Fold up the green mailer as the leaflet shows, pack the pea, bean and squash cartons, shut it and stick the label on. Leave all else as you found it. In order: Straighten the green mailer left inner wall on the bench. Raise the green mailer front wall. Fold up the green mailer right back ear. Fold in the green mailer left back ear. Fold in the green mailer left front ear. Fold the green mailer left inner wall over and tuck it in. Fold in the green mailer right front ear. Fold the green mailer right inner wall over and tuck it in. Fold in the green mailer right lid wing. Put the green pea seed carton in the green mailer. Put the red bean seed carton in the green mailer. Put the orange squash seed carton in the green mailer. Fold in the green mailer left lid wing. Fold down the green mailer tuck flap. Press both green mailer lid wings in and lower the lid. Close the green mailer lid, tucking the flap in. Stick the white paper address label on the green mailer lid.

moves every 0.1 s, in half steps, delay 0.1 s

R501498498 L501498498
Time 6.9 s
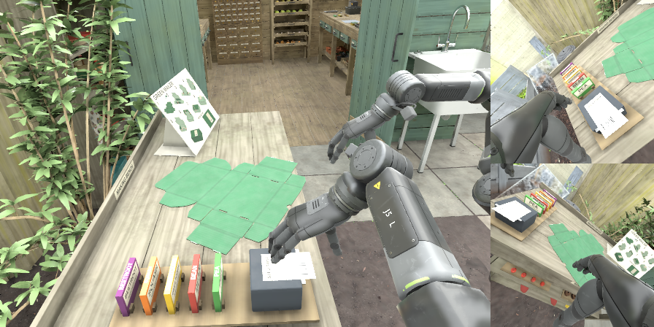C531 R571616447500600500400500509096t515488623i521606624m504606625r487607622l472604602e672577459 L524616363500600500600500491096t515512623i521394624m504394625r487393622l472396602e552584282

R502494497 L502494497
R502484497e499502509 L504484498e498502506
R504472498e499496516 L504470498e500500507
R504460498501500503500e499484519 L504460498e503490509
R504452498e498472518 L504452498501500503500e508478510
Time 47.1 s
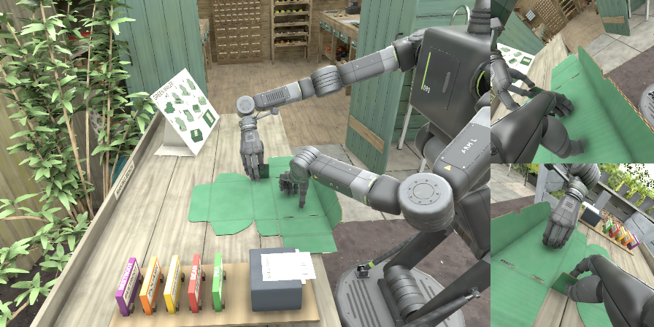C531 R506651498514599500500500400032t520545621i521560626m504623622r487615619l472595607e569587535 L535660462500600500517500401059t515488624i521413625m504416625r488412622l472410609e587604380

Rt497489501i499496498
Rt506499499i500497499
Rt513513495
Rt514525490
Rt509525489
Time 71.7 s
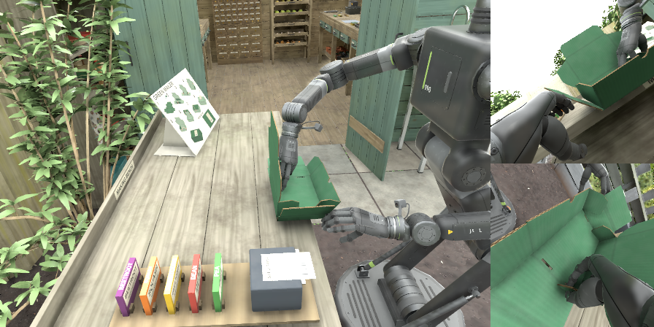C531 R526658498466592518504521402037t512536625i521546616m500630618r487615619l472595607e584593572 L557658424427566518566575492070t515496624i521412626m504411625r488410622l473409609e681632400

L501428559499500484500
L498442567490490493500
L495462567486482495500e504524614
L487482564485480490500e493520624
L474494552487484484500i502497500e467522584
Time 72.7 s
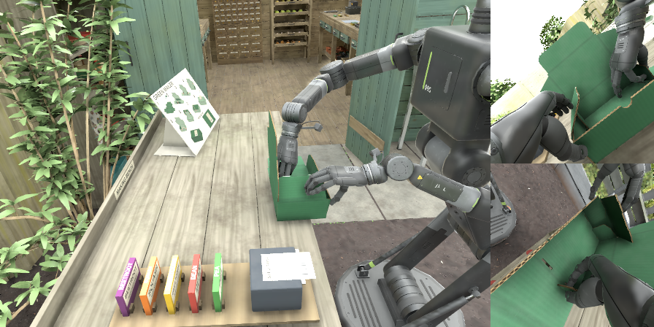C531 R526658498466592519505521402037t512536625i521546616m500630618r487615619l472595607e584593572 L548644443445584502583555492074t514499624i520408625m504411625r488410622l473409609e665640411

L482526519474506467500t501495501e395502452
L484526520470500470500i502502500e402498481
L485522519467496475500t502494501e410496501
L487518515464496475500t502494500i500502500e407492504
L488520514462498478500e403488499
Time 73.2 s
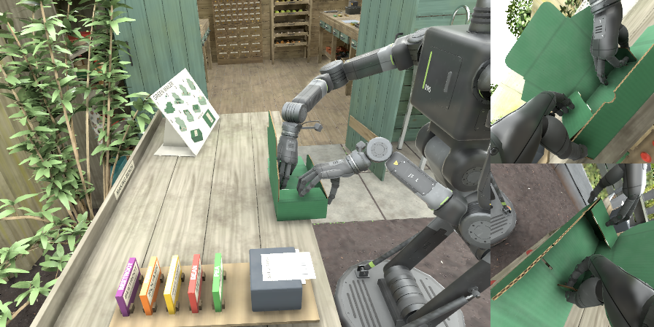C531 R526658498466592519505521402037t512536625i521546616m500630618r487615619l472595607e584593572 L546647447466592482593531482073t514497625i523410625m503409625r488410622l473409609e640641403

L489524512460498480500t502494500i499500501m502502501e406482496
L494530508465500481500m502503501e427482496
L506528502476506481500t501495500i499500500e461486497
L518526495486510481500e498498496
L525524493491514484500m501505500e520504492
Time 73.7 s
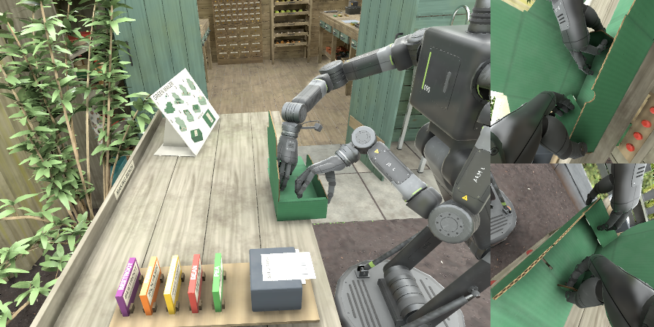C531 R526658499466592519505521402037t512536625i521546616m500631618r487615619l472595607e584593572 L547651450478588458596512474069t516493624i522411626m504408625r488410622l473409609e622638403

L525522488495522487500t500499500
L521520483496530488500t499503500r500502500
L513518477498536489500t499504500m500503500r500503500
L505514475501538488500m499503500
L498510474502540489500m499502500r500504500
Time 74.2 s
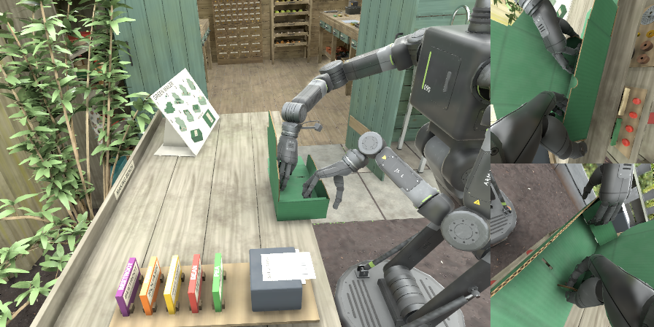C531 R526658499466592519505521402037t512536625i521546616m500631618r487615619l472595607e584593572 L552654448476588460587502451068t515494625i521411625m505412625r487408621l473409609e626637395

L494508474505540489500
L488508475505540489500
L483508476503538492500m499500500r500502501
L471508475499540494500
L458508476498540496500m500499500
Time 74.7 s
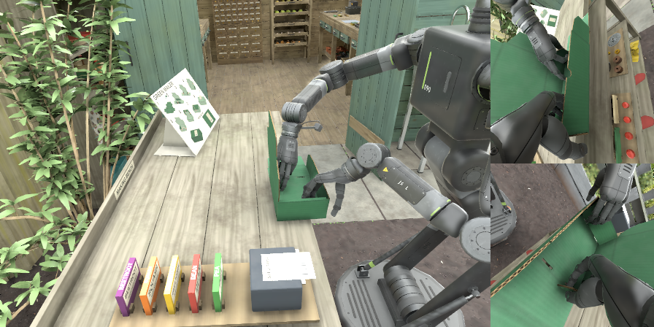C531 R526658499466592519505521402037t512536625i521546616m500631618r487615619l472595607e584593572 L551655444470591472565498424069t515495624i521411625m504413625r488411622l473409609e624630379

L450508478499540497500m500499500
L449510482501540498500
L449510482500540500500r499500500
L446510483500540500500
L440508481500540500500r500499500
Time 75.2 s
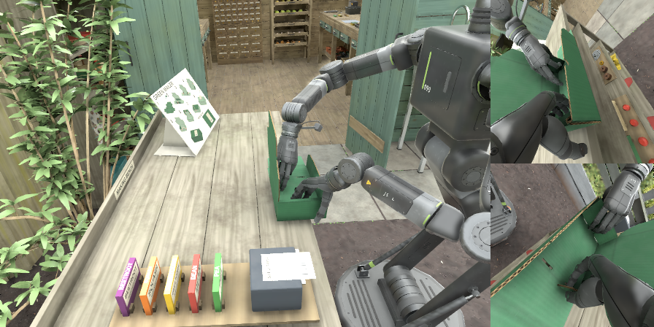C531 R526658499466592519505521402037t512536625i521546616m500631618r487615619l472595607e584593572 L540657441462591483534496406070t515495624i521411625m504411625r487411622l473409609e616620369

L434506479501538498500
L442504482500530500500
L465502488502516501500
hold
Li499502501
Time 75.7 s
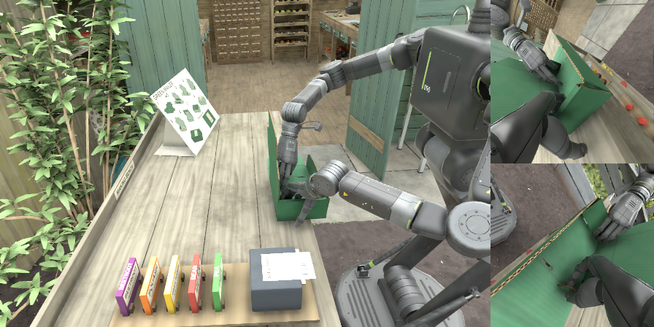C531 R526658499466592518505521402037t512536625i521546616m500631618r487615619l472595607e585593572 L529658439459591493509496400071t515495624i522409625m504411625r487411622l473409609e606613368

L496500495i499503501
Lt501493500i500499500m501500500r500507500l499492497
Lt503478500i500499500m500503500r499514500l499491496
Lt502474501m500509501r498515500
Lt503469496i500508500m500506500r500504499l500496498
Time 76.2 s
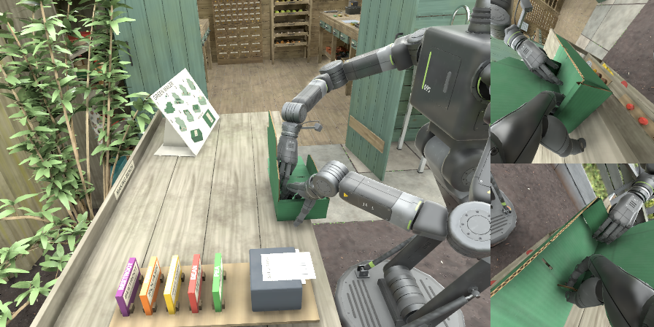C531 R526658499466592519505521402037t512536625i521546616m500631618r487615619l472595607e584593572 L529658439459591493509497401057t517482625i521408626m504412625r487418622l472403606e606613368

Lt504470493i500517500m500512500r501512500
Lt504474492i502509502m499510501r500516497
Lt503481493i502517498m500516496
Lt503473486i501517497m500516495r499510496
Lt503471485i500517497m501515494
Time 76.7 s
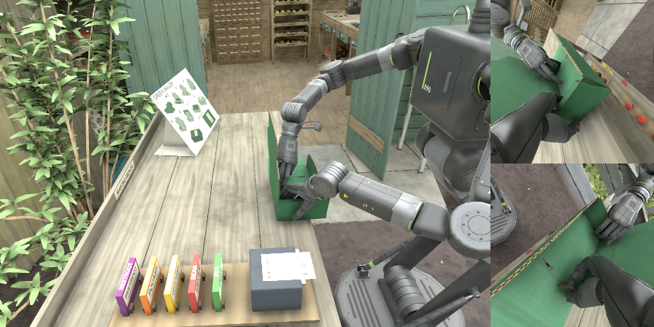C531 R526658498466592519505521402037t512536625i521546616m500630618r487615619l472595607e584593572 L529658438459591492510496401009t520452621i523428626m504430624r486431621l472402606e606612368

Lt502472484i498516495m501515493
Lt501472484
Lt500471483
hold
hold
L497500508500500514500
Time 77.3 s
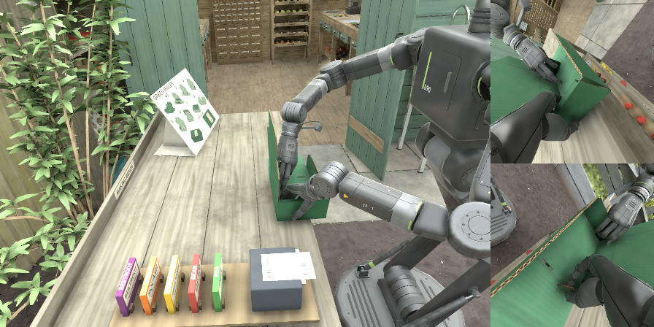C531 R526658498466592519505521402037t512536625i521546616m500630618r487615619l472595607e585593572 L529658438460591492509496401004t519452622i522433624m504433623r485432620l471402606e606612368

L497502508498500530500
L500504507499500540500
L500504507498500542500
L500508507497502539500
L500510507498502535500
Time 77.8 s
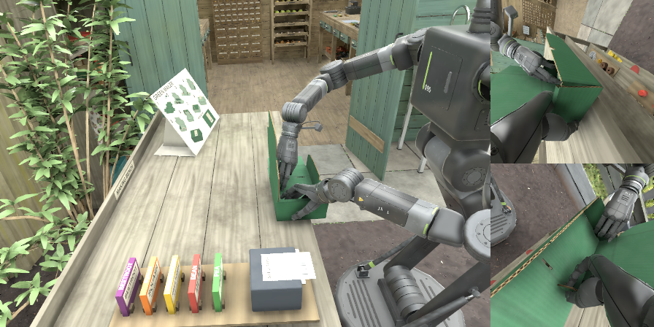C531 R526658498466592519504521402037t512536625i521546616m500630618r487615619l472595607e584593572 L529658438438578491510496401004t519452622i522434624m504433623r485432620l471402606e613615365

L500516507497502529500
L501522506499502526500t497484489
L501524503500502522500t495482487r500504499
Lt495480486r500506498
Lm500510495
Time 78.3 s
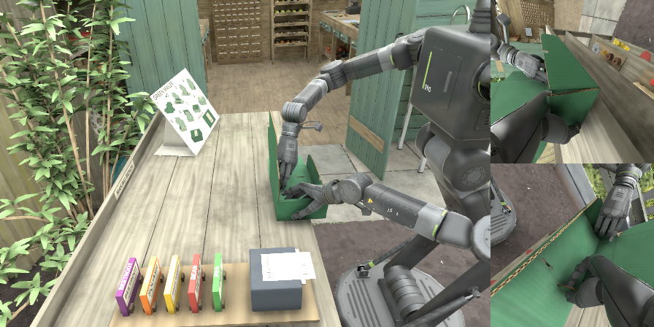C531 R526658499466592519504521402037t512536625i521546616m500631618r487615619l472595607e584593572 L529657439428568489511496401005t519458623i522439623m505438621r486436618l471402606e619619366

Lt496479488m500510495r500505498
Lt497479487m500511494
L498524496499504516500
L498528496498504520500
L497530493
L497532493498502520500
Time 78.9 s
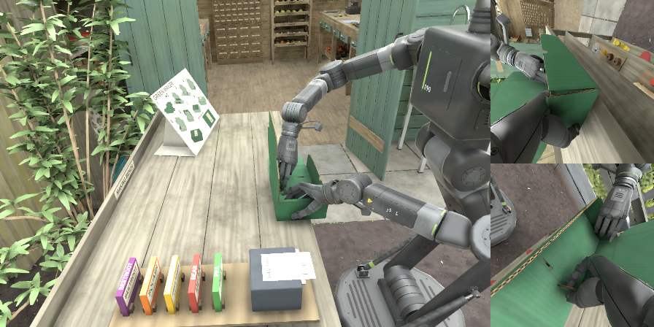C531 R526658499466592519504521402037t512536625i521546616m500631618r487615619l472595607e584593572 L529658440427568490511496401004t518459621i522440622m504440620r486439617l471402606e619619366

hold
hold
hold
L498534492498504520500
L498536492497504525500
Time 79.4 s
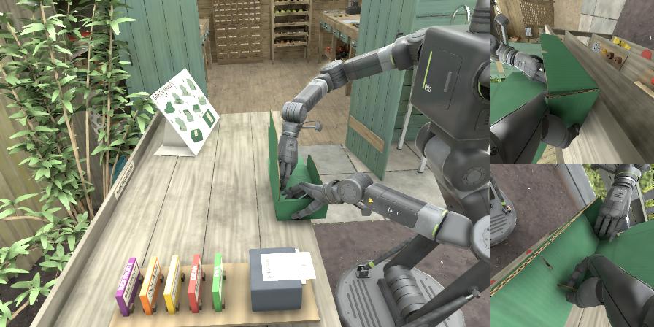C531 R526658499466592519504521402037t512536625i521546616m500631618r487615619l472595607e584593572 L529658440427567489511496401004t518460621i522440622m504440620r486439617l471402606e619619367

hold
hold
hold
L495528489500504507500t498488495i500503499m500505498r500501500l501499500
L492518490502502494500t499500500i500500501m500501500r500500501l500499500
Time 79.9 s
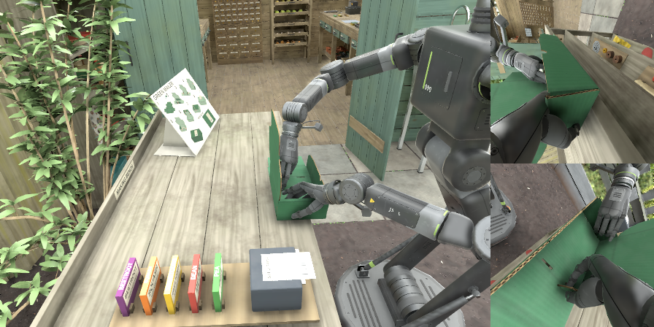C531 R526658499466592518504521402037t512536625i521546616m500631618r487615619l472595607e584593572 L529657440426566489511496401005t518460621i522441622m504441620r486440617l471402606e620620367

L492508490505502486500t500501500i500499500m500499500r500499500
L492498490504500483500t501502500i500499500m500498500r500498500l501499499
L493494493501500484500t501502500i500498500m500498500r500498500l501498499
L498492496502500487500t500503500i500498500m500499500r499498500l501496498
L499490497502500487500t499514502i500489501m500490502r500491502l501494497
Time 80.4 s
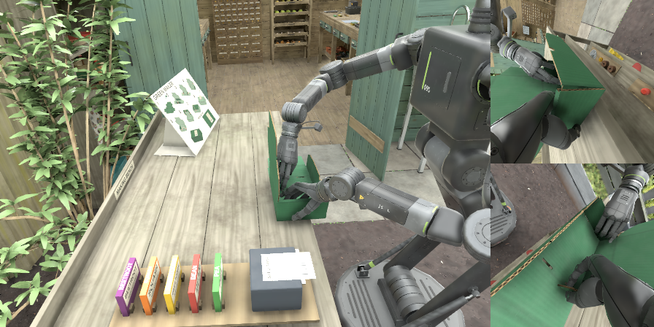C531 R526658499466592519504521402037t512536625i521546616m500631618r487615619l472595607e584593572 L529657439439578490510496401011t518463622i522437623m504437621r486436618l470402606e613615365

L501488498502498487500t498521503i499479502m501482504r499481503l501494497
L502488501502498487500t498525502i499471500m501474503r500478503l502496498
L501490503502500487500t498521501i498472498m501473501r502489501
L499494502500500490500i498479497m500486500r501492500
Lm500499500r501496500
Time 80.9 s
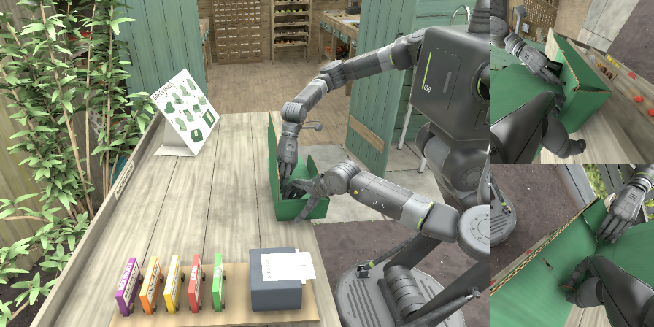C531 R526658499466592519504521402037t512536625i521546616m500631618r487615619l472595607e585593572 L530655439448585491510496401074t515491625i520401624m505405625r487415621l472396602e610613365

Li500505502m499507501r501496500
L500502500t500501500i501513503m500507501
Li501514503m500506501
Li501509501m500505500
Li501506500m500502500
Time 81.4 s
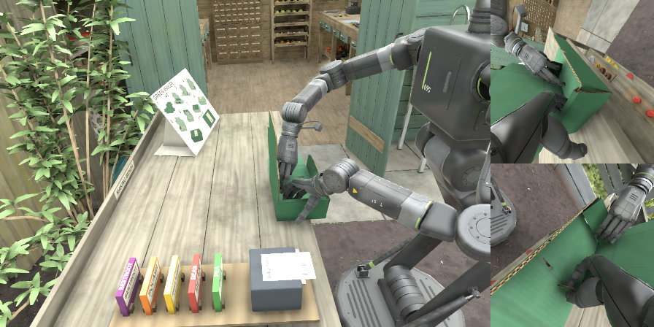C531 R526658499466592519504521402037t512536625i521546616m500631618r487615619l472595607e585593572 L530655439449585491510495401072t515496625i520407626m504410626r488410621l472395602e609612365

Li501505500m500499500
L499500497m500499500
Li500504500
Ll500501501
Ll500502501
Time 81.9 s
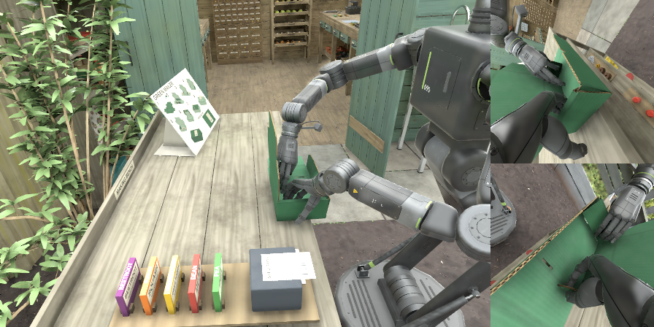C531 R526658499466592519504521402037t512536625i521546616m500631618r487615619l472595607e585593572 L530655439449585491511495401070t515496625i521411625m504411626r488410621l472395602e609612365

Ll500503502
R504528505512500496500 L498502499500500507500l500503502
R505526503514500497500 L498506499499500519500l500502501
R505524503517500497500 L499508497498502528500l500503501
R503522502519500496500 L499510497498502530500l500503501
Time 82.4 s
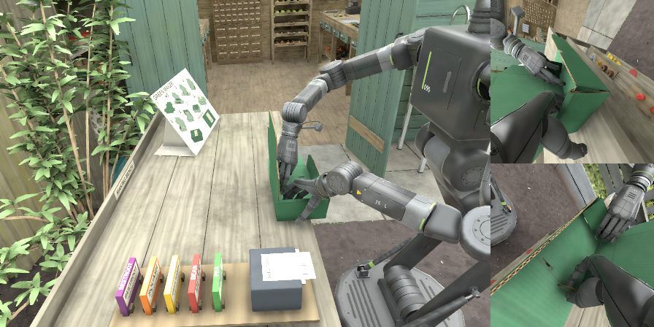C531 R526658499466592519504522403037t512536625i521546617m500631618r487615619l472595607e584593572 L530655439442581490511496401069t515496625i521412625m504411626r488410621l472401605e611613365

R503522502519500496500 L498508496499502526500l500503501
R503522502519500496500 L497506498l500504502
R503522502519500496500 L497502498499500504500i499501500
Ll500504502
hold
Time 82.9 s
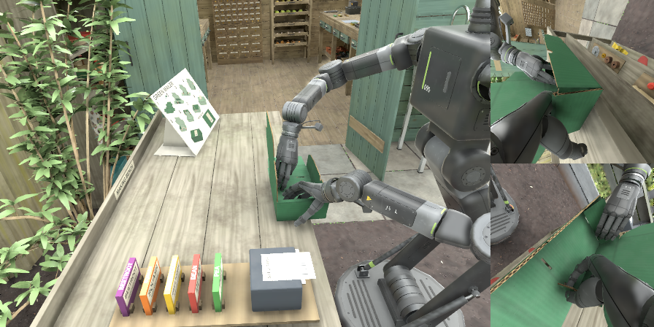C531 R526658498466591522505525403037t512537625i521547617m500630617r487615619l472595607e583592571 L529656439431572491510497401069t515496625i521412625m504411626r488410621l472406607e617616364

Li500501501
L498502499i500500501
hold
Lt501490500i501500500m500511500r500512500l500492496
Lt503475500i501499499m499511501r498512501
Lt503471500m499516497r498516498
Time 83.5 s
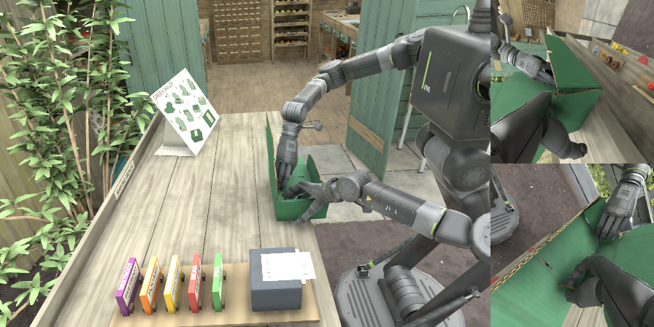C531 R526658498466591522505525403037t512537625i521547617m500630617r487615619l472595607e583592571 L529656439431572490510497401067t515493625i520410626m504413626r488413621l472407608e617616364

Lt504469495i500509500m500506499r499516497l500499500
Lt504470492i501513501m501511499r501516496l501502501
Lt503477492i502512501r501515495l501500500
Lt503475490i501517498m500509500r501515495
Lt504470485i501517497m500507499r501515495
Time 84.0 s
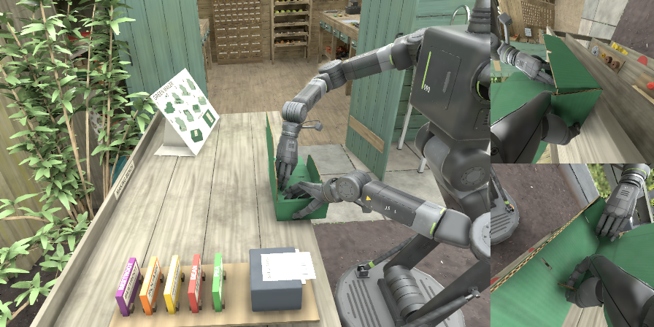C531 R526658498466591522505525403037t512537625i521547617m500630617r487615619l472595607e583592571 L529657439431572490510496401020t519457622i522421626m504425626r486430620l472402606e617616364

Lt503471485i501517497r501515494
Lt502470485i501516497
Lt501470485i500516497
Lt501470484
hold
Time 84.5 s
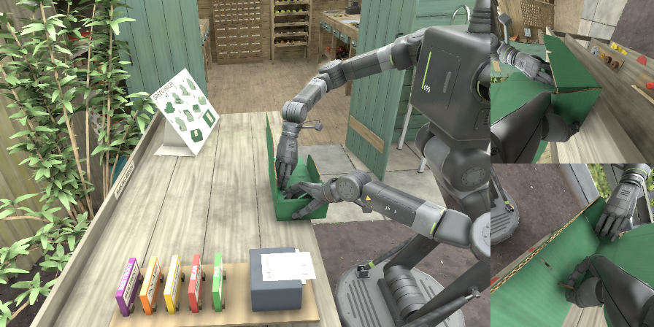C531 R526658498466591522505525403037t512537625i521547617m500630618r487615619l472595607e583592571 L529656439431572490510496401014t519455623i526425626m504427626r485432619l471401605e617616364

hold
L499500497
L499500494
L498500492
L499500487
L499500484
L499500484
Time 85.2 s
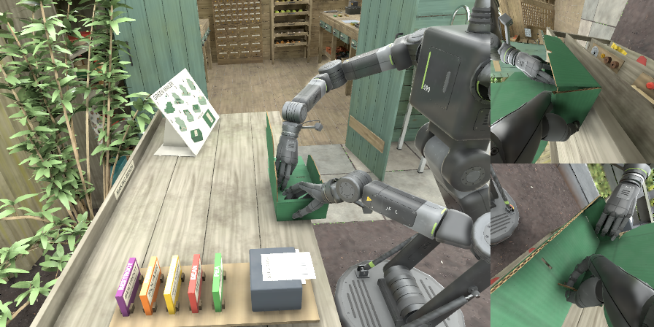C531 R526658498466591522505525403038t512537625i521547617m500631617r487615619l472595607e583592571 L530656438431572491510496401014t519454623i526425626m504426626r485431619l471401605e617615363

L497502486
L498504489
L498510489
L498514489
L498518489499498502500
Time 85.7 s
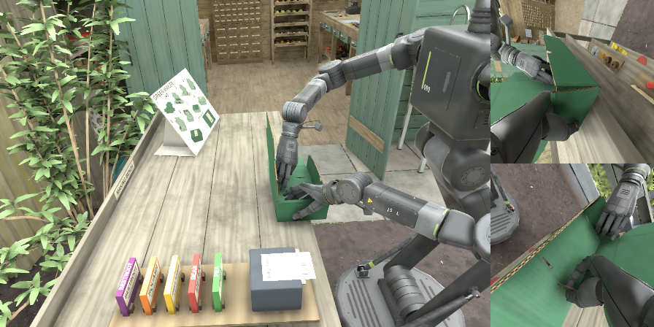C531 R526658498466591522505525403038t512537625i521547617m500632617r487615619l472595607e583592571 L530657437431572491509497400013t519453623i526425626m504426626r485431619l471401605e617615363

L498522489499498502500
L498524489498498506500
L500526490498498511500
L501526488497498515500
L502528489496500517500
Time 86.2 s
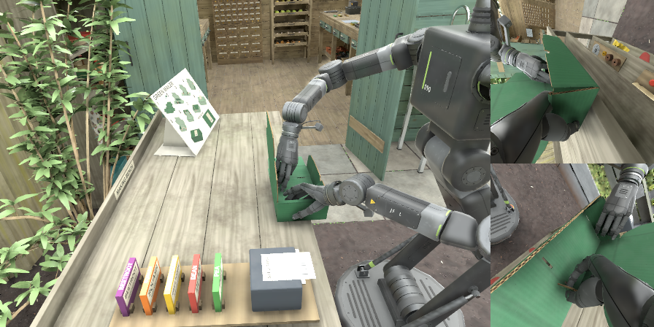C531 R526658498466591522505525403038t512537625i521547617m500632617r487615619l472595607e583592570 L530657437428569490510497401013t519454623i526425626m504426626r485431619l471401605e619616363

L502528489497502515500
hold
L501530488
hold
hold
L499520494499500504500t500482491i499509498m500503499r501509497l501500500
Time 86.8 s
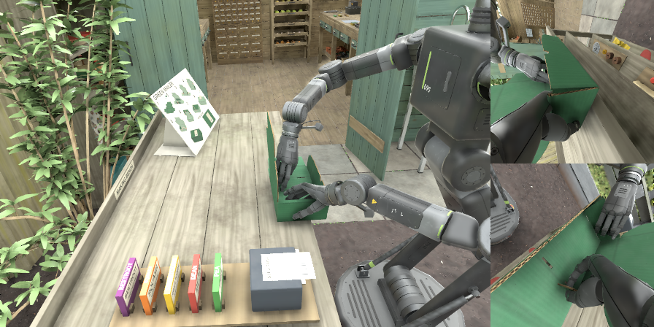C531 R526658498466591522505525403038t512537625i521547617m500633617r487615619l472595607e583592571 L530656437426567490511497401013t519454623i526425626m504426626r485431619l471401605e620617363

L497512498500500493500t500497499i500502500m500501500r500502500l501500500
L494506501502500482500t500501500i500499500m500499500r500499500l500499500
L490502500504500473500t501501500i501499500m500498500r500498500
L488500499504498466500t501500499i500498500m500498500r500498500l501499499
L489500502503498463500t501501499i500498500m500497500r500498500
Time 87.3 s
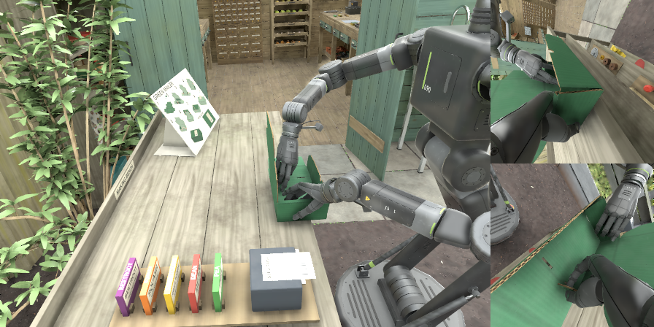C531 R526658498466591522505525403038t512537625i521547617m500632617r487615619l472595607e583592571 L530657438436576491510497401019t519457624i526423626m504425626r485429619l470400605e615614363

L492504502502500465500t499511500i499494500m500493500r500492501l501498499
L492508502504500469500t497526500i498488499m501488499r500488501l502499499
L493506500502498480500t496529500i498486499r501488501l502499500
Lt497518500i496489499r501492501l501497498
Lt499506500i495496499r501496501
